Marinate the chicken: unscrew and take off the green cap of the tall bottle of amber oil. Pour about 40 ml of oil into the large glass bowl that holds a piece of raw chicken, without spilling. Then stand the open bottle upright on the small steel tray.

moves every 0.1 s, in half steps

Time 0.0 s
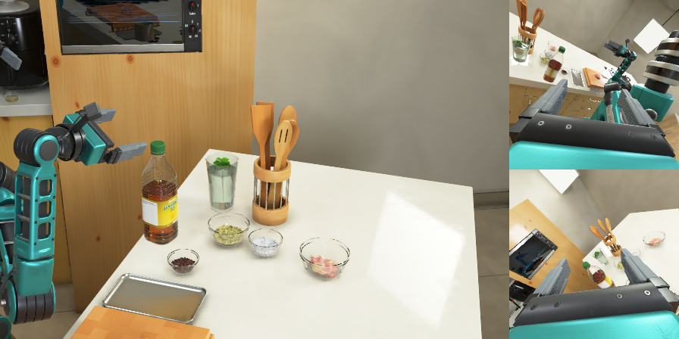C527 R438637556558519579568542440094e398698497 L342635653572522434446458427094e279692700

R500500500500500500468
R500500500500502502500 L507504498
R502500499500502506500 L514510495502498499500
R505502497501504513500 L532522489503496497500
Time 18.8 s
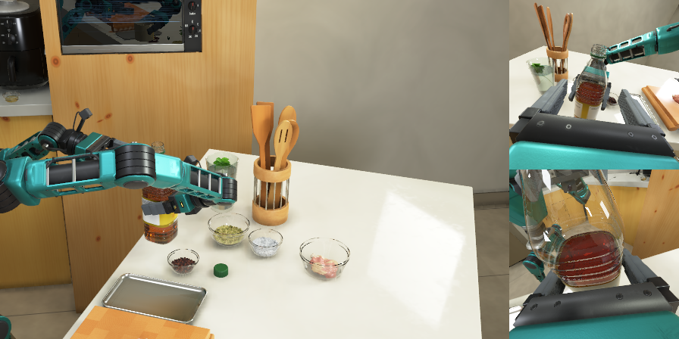C527 R439717623416538539542500591094e440658558 L425690625595517474474500404094e317720669

hold
R500500500500500500460
R500500500500500500460
R500500500500500500460
R500500500500500500460
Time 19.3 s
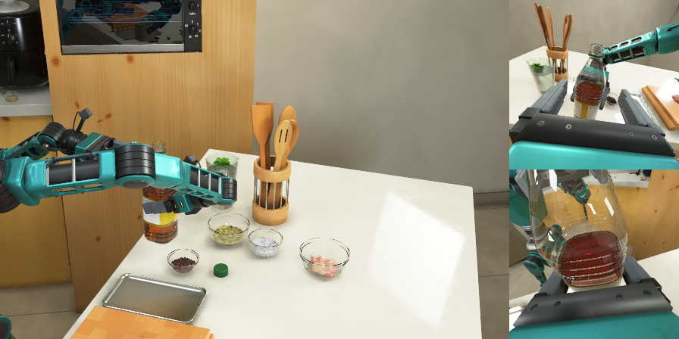C527 R439717623416538539542500591080e440658558 L425690625595517474474500404094e317720669

R502500500500500500490
R502500500500500500490
R502500500500500500490
R502500500498500500490
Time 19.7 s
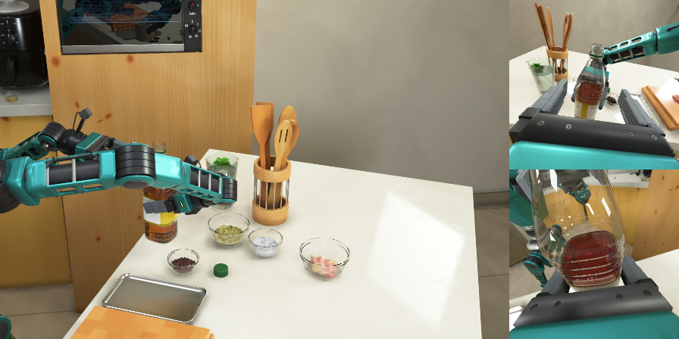C527 R439717623416537539542500591077e440658558 L425690625595517474474500404094e317720669

hold
R500500500500500500500
hold
hold
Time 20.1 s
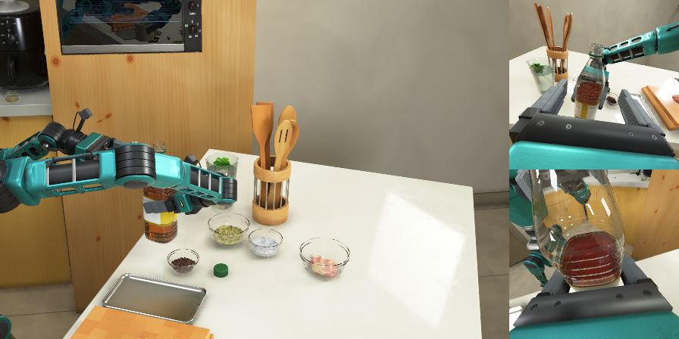C527 R439717623416537539542500591077e440658558 L425690625595517474474500404094e317720669

hold
R500494500
R502484500
R502464499500502500500
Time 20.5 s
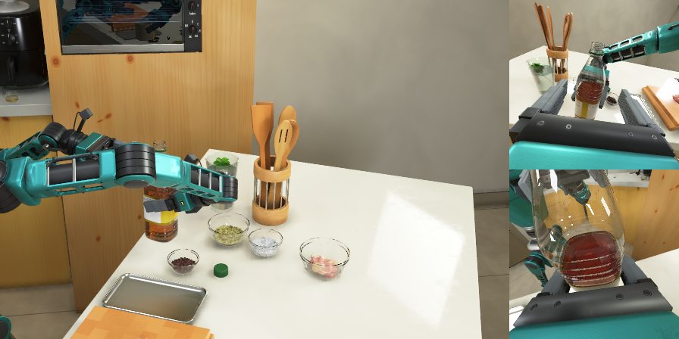C527 R439715623416538539542500591077e440658558 L425690626595517474474500404094e317720669

R505450497500504500500e492476482
R512446493502512500500e491476469
R521448489502520500500
R531454483504526499500
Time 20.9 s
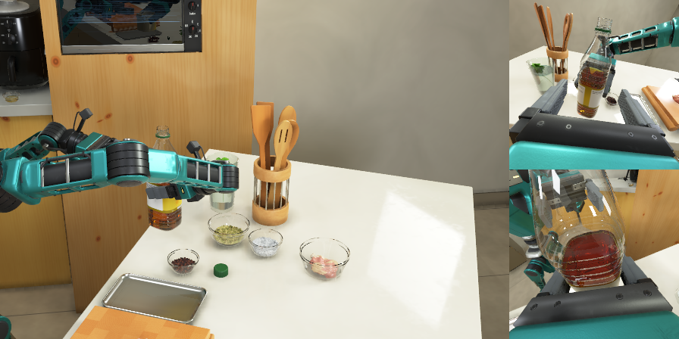C527 R443704621421538548552499585077e438653551 L425690625595517474474500404094e317720669

R538460481504530499500
R540464479502534499500
R541468477503534497500
R541470477505534497500 L498500500
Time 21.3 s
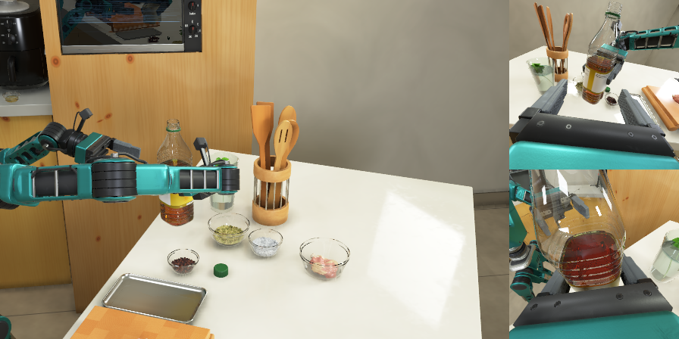C527 R452697616437538568572496569077e434654535 L425690625595517474474500404094e317720669

R543472478505534497500e478514441
R542474480505534497500e475498452
R542474480503534495500
R541476477503534495500
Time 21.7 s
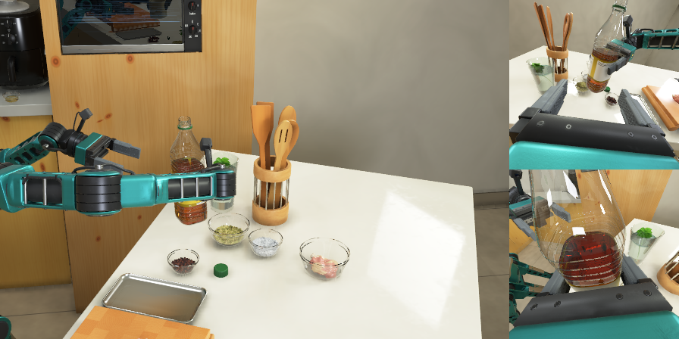C527 R462693612459538583588492547077e428655524 L425690625595517474474500404094e317720669

R541478475504534493500
R544484474504534493500
R546488475504534493500
R544492474502534492500
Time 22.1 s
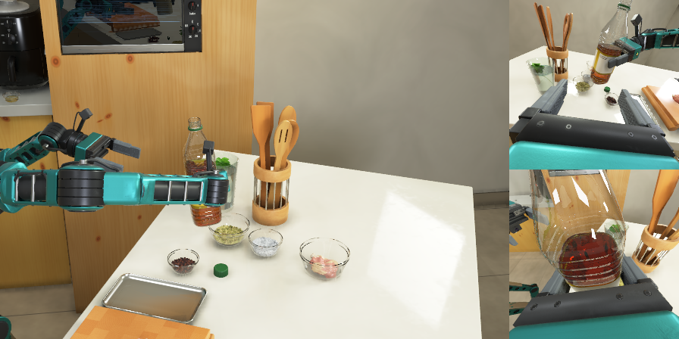C527 R472691606485537592597487522077e422649517 L425690625595517474474500404094e317720669

R544492474502532492500
R542492472500532492500
R542494472500534492500e477478486
R542496472500534492500e479482486
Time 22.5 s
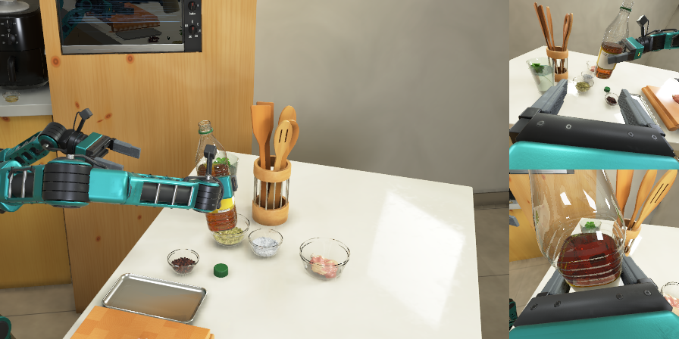C527 R482690600511537592598481496077e417645514 L425690625595517474474500404094e317720669

R542496472500534492500e481490487
R543496470500534492500e481494485
R543496470499534489500
R543496470496532491500
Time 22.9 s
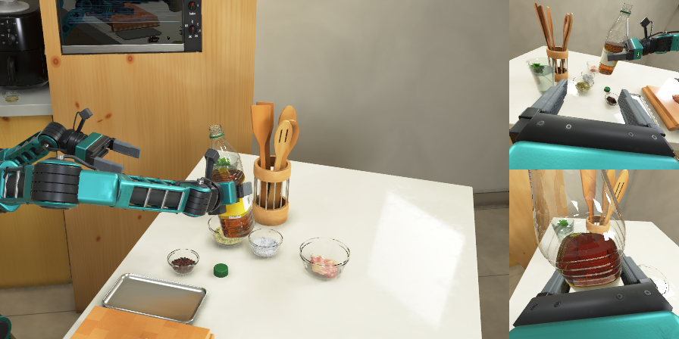C527 R492691593537537585592474471077e413644510 L425690625595517474474500404094e317720669

R541498469496532491500
R541496467496534491500
R539496467496534491500
R541494467496532491500
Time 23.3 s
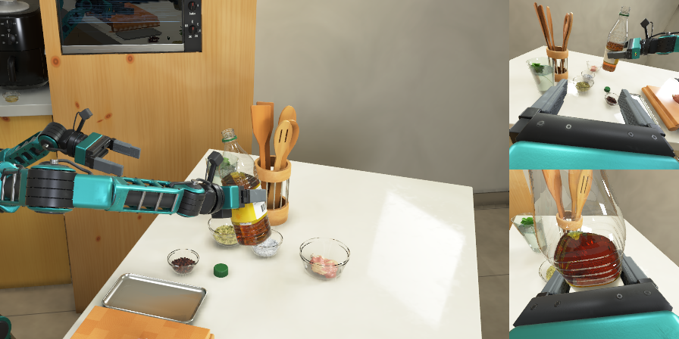C527 R501691586560536571580467450077e411645508 L425690625595517474474500404094e317720669

R539498469496532491500
R539498467494534490500
R538498466494532492500
R538498466492532492500
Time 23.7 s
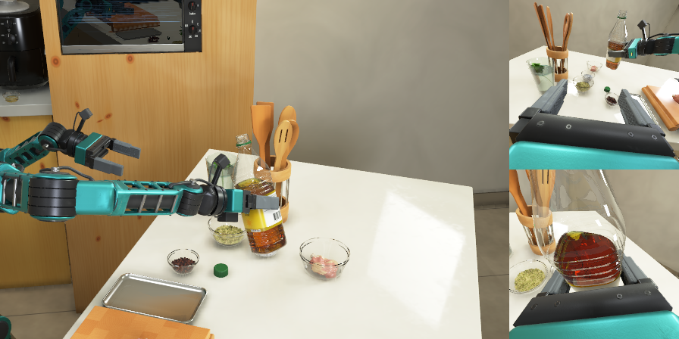C527 R511691578578535552562459433077e412648507 L425690625595517474474500404094e317720669

R538498466492534492500e514518503
R538500466491532494500e517522506
R536502466491532494500e520522509
R536504466489532493500e523520514
